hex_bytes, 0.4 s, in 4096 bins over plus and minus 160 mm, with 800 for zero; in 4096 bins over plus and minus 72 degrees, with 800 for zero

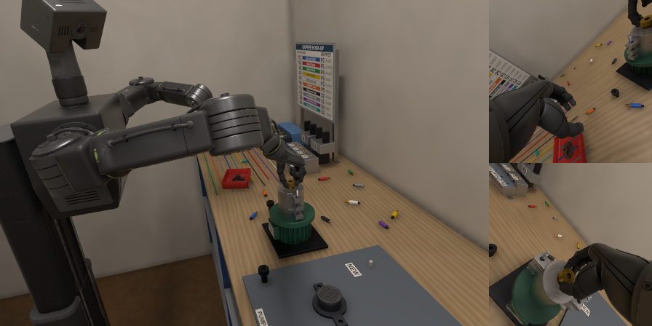R 94 414 854, -1 100 0, 92 1 40, 20, tips 12 24 104, 20 57 105, 4 55 104, -8 34 49, -18 34 44. L -73 364 1101, 0 100 0, -98 0 -22, 32, tips 12 -17 104, 20 -61 105, 5 -62 105, -8 -34 56, -18 -33 50. Base. Camera 604, -3 37 93, 100 9 0

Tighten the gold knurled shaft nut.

8028047F57F47FBB5CF038008008008008008008008008008008008008008008007F78028018008008009B3800800800800800800800800800800800800800800800800800800
